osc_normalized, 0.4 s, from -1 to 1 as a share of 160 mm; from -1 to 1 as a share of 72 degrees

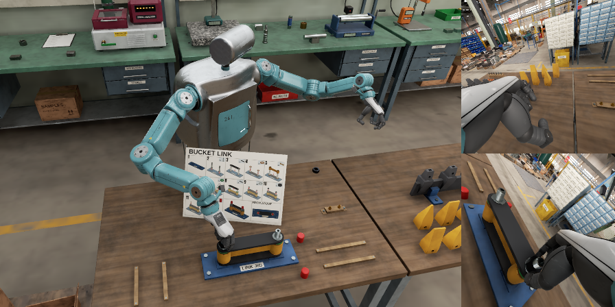R 563 -445 129, -1 0 -100, 100 -7 -1, 25, tips 15 19 124, 15 74 125, 7 43 74. L 601 404 262, 8 -45 -89, -99 -14 -2, 28, tips 16 -17 107, 16 -77 107, 7 -43 74. Base. Camera 1117 -940 1118, -57 54 -62, 67 74 2

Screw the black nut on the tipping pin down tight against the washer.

[0.003, -0.004, 0.004, 0.000, -0.005, 0.265, 0.66, 0.002, 0.023, 0.000, 0.001, -0.033, -0.001, 0.000, 0.000, 0.006, 0.000, 0.000, 0.000, 0.000, 0.000, 0.000, 0.41, 0.000, 0.000, 0.000, 0.000, 0.000, 0.000, 0.000, 0.000, 0.000, 0.000, 0.000, 0.000]
